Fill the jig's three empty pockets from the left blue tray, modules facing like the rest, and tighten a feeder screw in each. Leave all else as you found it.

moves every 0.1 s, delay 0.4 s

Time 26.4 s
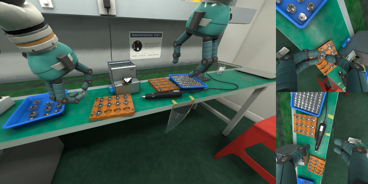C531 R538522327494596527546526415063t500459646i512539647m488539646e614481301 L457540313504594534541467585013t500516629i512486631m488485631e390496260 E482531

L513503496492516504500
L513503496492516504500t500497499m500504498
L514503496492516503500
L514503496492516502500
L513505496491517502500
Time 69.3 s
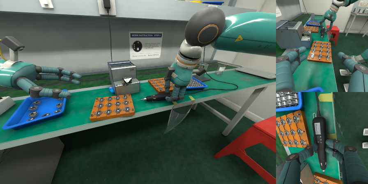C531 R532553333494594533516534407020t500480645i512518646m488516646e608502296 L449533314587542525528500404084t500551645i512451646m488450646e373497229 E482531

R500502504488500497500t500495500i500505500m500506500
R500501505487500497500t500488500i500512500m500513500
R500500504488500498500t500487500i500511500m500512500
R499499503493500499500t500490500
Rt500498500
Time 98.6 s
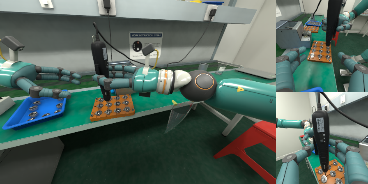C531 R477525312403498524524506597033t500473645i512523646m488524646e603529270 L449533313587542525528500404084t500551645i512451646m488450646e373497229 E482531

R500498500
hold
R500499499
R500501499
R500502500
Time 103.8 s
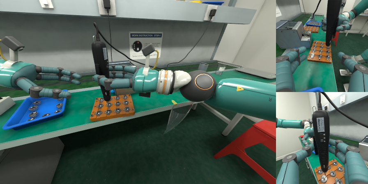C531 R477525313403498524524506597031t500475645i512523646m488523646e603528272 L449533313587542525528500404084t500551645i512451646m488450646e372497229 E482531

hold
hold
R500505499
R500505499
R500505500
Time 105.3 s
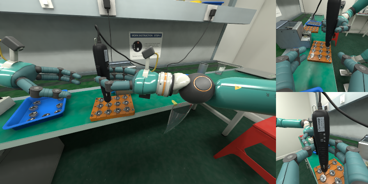C531 R477526313403497524524505597029t500476644i512522646m488522646e605524277 L449533314587542525528500404084t500551645i512451646m488450646e372497229 E482531

R507474514500506500500t500513496i500489497
R511473526500511500500t500513496m500488496
R516477536500515500500t500513496i500490497
R519484543500512500500t500512496m500489496
R520491545500507500500i500491498
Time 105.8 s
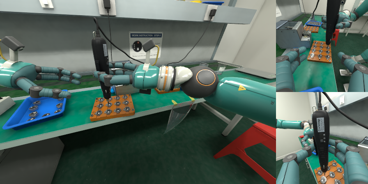C531 R478520315404498526526505596030t500475645i512523646m488522646e597536262 L449533313587542525528500404084t500551645i512451646m488450646e373496229 E482531

R518497540500503500500m500489497
R514502531
R508505519t500512497
R503507507
R501505501
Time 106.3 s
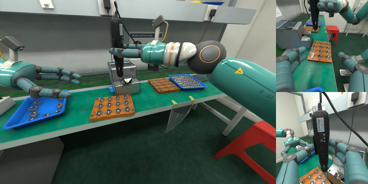C531 R488511336410499544544506590032t500474645i512523646m488523646e594536266 L449533314587542525528500404084t500551645i512451646m488450646e373497229 E482531

hold
hold
hold
hold
hold
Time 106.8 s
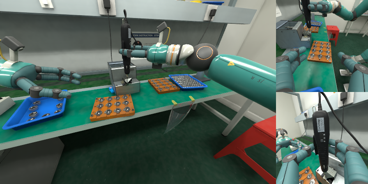C531 R491514343410499544544506590032t500474645i512523647m488523646e598532270 L449533313587542525528500404084t500551645i512451646m488450646e373497229 E482531

hold
hold
hold
hold
R500501500
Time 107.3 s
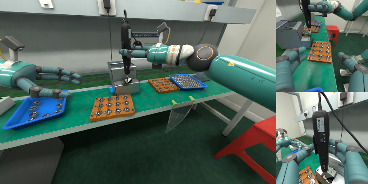C531 R491514343410499544544506590032t500474645i512523647m488523646e598532270 L449533313587542525528500404084t500551645i512451646m488450646e373497229 E482531

R500502501
R500503501
R499502500
hold
hold
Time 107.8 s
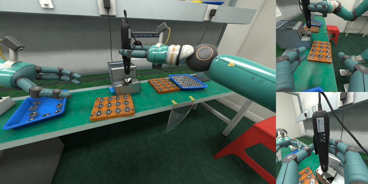C531 R491514343410499544544506590032t500474645i512523647m488523646e598532270 L449533313587542525528500404084t500551645i512451646m488450646e373497229 E482531

hold
R500501500
hold
hold
R500497499
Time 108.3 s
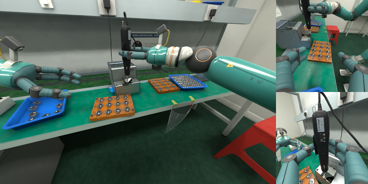C531 R490515343410499544544506590032t500474645i512523647m488523646e598532270 L449533313587542525528500404084t500551645i512451646m488450646e373497229 E482531

R500492496500499500500
R498490486500495500500
R495493476500489500500
R493498468500486500500e515487506
R493504465500487500500e507497495
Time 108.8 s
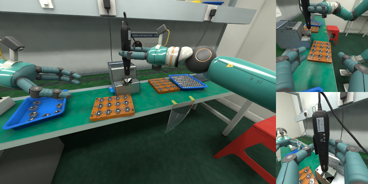C531 R490515343410499544544506590032t500474645i512523647m488523646e598532270 L449533314587542525528500404084t500551645i512451646m488450646e373497229 E482531

R492512462500492500500e504505484
R492518463e502508478
R493520468e500509476
R495517477e499508480
R497513487e499505488
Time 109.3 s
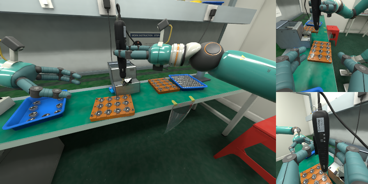C531 R487514327403499526526506597032t500473645i512523647m488523646e604529269 L449533313587542525528500404084t500551645i512451646m488450646e373497229 E482531

R499509496e499503494
Re499501498
R500501500
hold
hold
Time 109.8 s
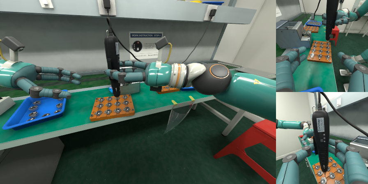C531 R484523314403499525525506597032t500473645i512523647m488523646e604532260 L449533313587542525528500404084t500551645i512451646m488450646e373497229 E482531

hold
hold
hold
hold
hold
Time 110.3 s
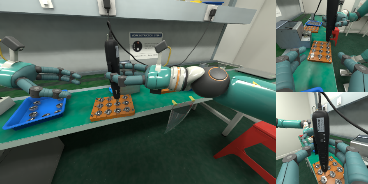C531 R484524314403499525525506597032t500473645i512523647m488523646e604532260 L449533313587542525528500404084t500551645i512451646m488450646e373497229 E482531

hold
hold
hold
hold
hold
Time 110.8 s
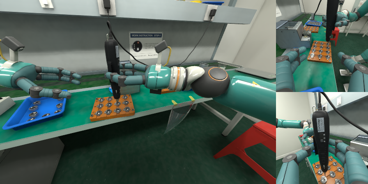C531 R484524314403499525525506597032t500473645i512523647m488523646e604532260 L449533313587542525528500404084t500551645i512451646m488450646e373497229 E482531

hold
hold
hold
hold
R500501500500500501500
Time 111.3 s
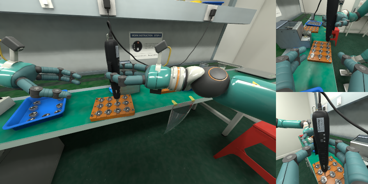C531 R484524314403499525525506597032t500473645i512523647m488523646e604532260 L449533313587542525528500404084t500551645i512451646m488450646e373497229 E482531

R500502500
R501502500501499501500
R501502500
R500501500500500500500
hold
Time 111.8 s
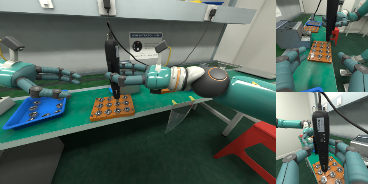C531 R484525314403498525524506597032t500473645i512523647m488523646e603533259 L449533313587542525528500404084t500551645i512451646m488450646e373497229 E482531

hold
hold
hold
hold
hold
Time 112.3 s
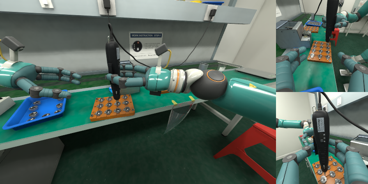C531 R485525315403498524524506597032t500473645i512523647m488523646e602534258 L449533313587542525528500404084t500551645i512451646m488450646e373497229 E482531

R500499500
R500498500
hold
hold
R500500500
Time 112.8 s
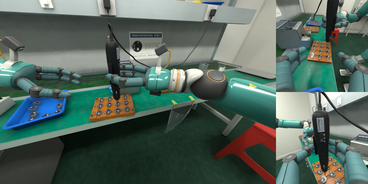C531 R485525315403498524524506597032t500473645i512523647m488523646e602534258 L449533313587542525528500404084t500551645i512451646m488450646e373497229 E482531

R501501500
hold
R500500500
hold
hold
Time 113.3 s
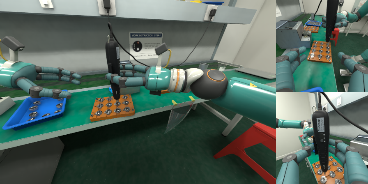C531 R485525315403498524524506597032t500473645i512523647m488523646e603533258 L449533313587542525528500404084t500551645i512451646m488450646e373497229 E482531

hold
hold
hold
R500499500
R500498500
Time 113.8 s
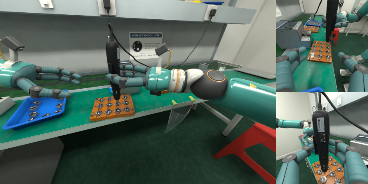C531 R485525315403498524524506597032t500473645i512523647m488523646e602534258 L449533313587542525528500404084t500551645i512451646m488450646e373497229 E482531

hold
R500499499
R500501499
hold
hold
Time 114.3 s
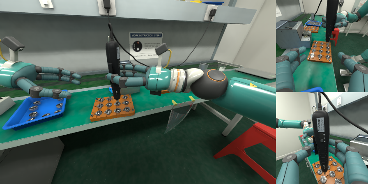C531 R485525315403498524524506597032t500473645i512523647m488523646e603533258 L449533313587542525528500404084t500551645i512451646m488450646e373497229 E482531

hold
hold
hold
hold
R500499500
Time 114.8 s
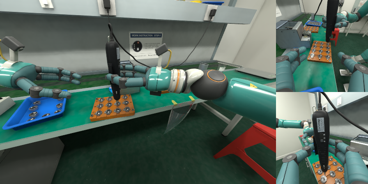C531 R485525314403498524524506597032t500473645i512523647m488523646e603534258 L449533313587542525528500404084t500551645i512451646m488450646e373497229 E482531

hold
hold
hold
R500500500
hold
hold
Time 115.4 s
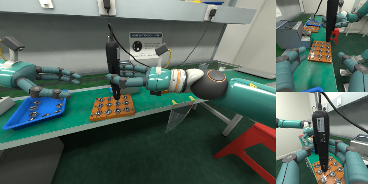C531 R485525314403498524524506597032t500473645i512523647m488523646e603533258 L449533313587542525528500404084t500551645i512451646m488450646e373497229 E482531

R500501500
hold
hold
R501499500
hold
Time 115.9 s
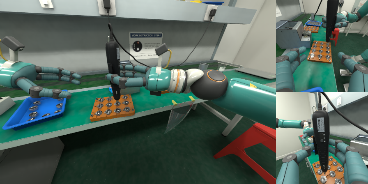C531 R485525314403498524524506597032t500473645i512523647m488523646e602534258 L449533313587542525528500404084t500551645i512451646m488450646e373497229 E482531

R500499501
hold
R500500500
R500501500
hold
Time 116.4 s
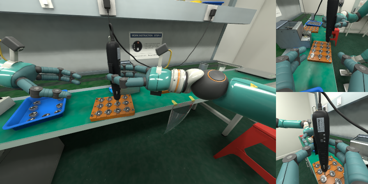C531 R485525315403498524524506597032t500473645i512523647m488523646e603533258 L449533313587542525528500404084t500551645i512451646m488450646e373497229 E482531

hold
hold
hold
hold
hold
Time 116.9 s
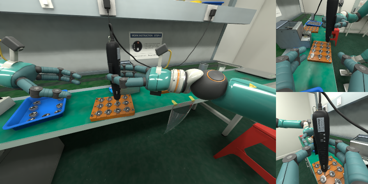C531 R485525315403498524524506597032t500473645i512523647m488523646e602534258 L449533313587542525528500404084t500551645i512451646m488450646e373497229 E482531

R500502500t500519494i500486496m500484495
R500503500t500526489i500481493m500478491
R500504500t500526489i500480493
R500504500t500525490i500480493m500478491
R500504500
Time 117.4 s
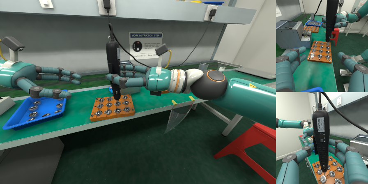C531 R485525315403498524524506597031t500474645i512523647m488523646e602534258 L449533313587542525528500404084t500551645i512451646m488450646e373497229 E482531

hold
R500504500
R500504500
R500504500
R500505499
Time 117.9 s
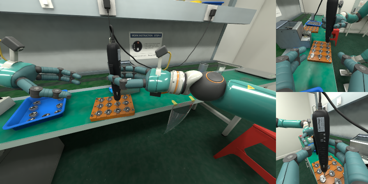C531 R485526315403497524524506597029t500476645i512522646m488522646e602534257 L449533313587542525528500404084t500551645i512451646m488450646e373497229 E482531

hold
hold
hold
hold
hold
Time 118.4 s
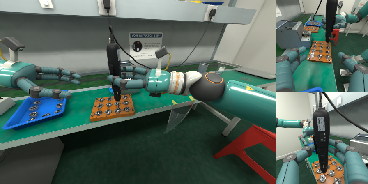C531 R485527315403497524524506597029t500476645i512522646m488522646e601535256 L449533313587542525528500404084t500551645i512451646m488450646e373497229 E482531

R500495500t500521492i500483494m500481493
R500489501t500518494i500485495m500484494
R501479506500502500500t500516495i500486496m500485495
R503473512500505500500t500514496i500488496m500486495e505492515
R504472522501510500500t500514496i500489497m500487496e486510497
